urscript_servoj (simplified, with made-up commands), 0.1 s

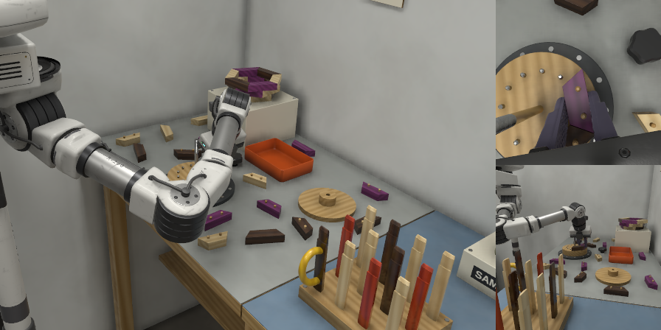R joints 70 74 -84 117 -86 83 -46, 676 4 918, 5 42 -91, 100 1 6, 25. Torso joints 666. Base. Camera -29 -1026 1587, 55 69 -47, 80 -60 5
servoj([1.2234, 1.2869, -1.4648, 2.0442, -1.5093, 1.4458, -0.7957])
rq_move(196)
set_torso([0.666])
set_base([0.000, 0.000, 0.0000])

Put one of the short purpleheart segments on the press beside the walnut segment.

rq_move(168)
